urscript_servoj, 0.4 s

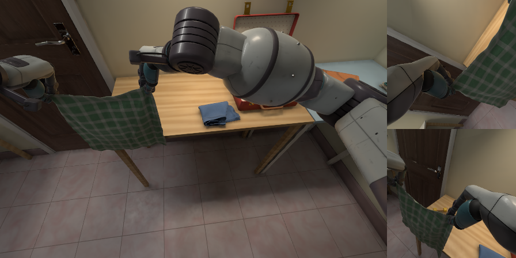R joints 93 34 -63 130 43 -79 74, 612 94 279, 6 37 -93, 95 28 17, 0, tips 20 51 153, 31 64 155, 4 57 153. L joints 55 70 -18 139 38 -88 31, 602 379 280, 23 39 -89, -97 17 -17, 0, tips 20 -53 153, 32 -64 156, 6 -58 152. Torso joints 434. Base. Head -6 54. Camera 210 -7 598, 58 -6 -81, -10 -99 0
servoj([1.6209, 0.5855, -1.1034, 2.2651, 0.7451, -1.3826, 1.2948]) # right
rq_move(255) # right
set_thumb([0.020, 0.051, 0.153]) # right
set_index([0.031, 0.064, 0.155]) # right
set_middle([0.004, 0.057, 0.153]) # right
servoj([0.9534, 1.2276, -0.3109, 2.4343, 0.6584, -1.5439, 0.5453]) # left
rq_move(255) # left
set_thumb([0.020, -0.053, 0.153]) # left
set_index([0.032, -0.064, 0.156]) # left
set_middle([0.006, -0.058, 0.152]) # left
set_torso([0.434])
set_base([0.000, 0.000, 0.0000])
set_head([-0.1043, 0.9418])

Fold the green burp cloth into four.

servoj([1.6179, 0.5811, -1.0993, 2.2315, 0.7429, -1.3678, 1.2807]) # right
set_thumb([0.026, 0.086, 0.137]) # right
set_index([0.028, 0.037, 0.142]) # right
set_middle([0.007, 0.049, 0.148]) # right
servoj([1.0214, 1.1518, -0.3886, 2.3886, 0.5716, -1.5992, 0.4963]) # left
set_thumb([0.026, -0.088, 0.136]) # left
set_index([0.028, -0.037, 0.142]) # left
set_middle([0.007, -0.052, 0.149]) # left
set_base([0.000, 0.000, -0.0001])
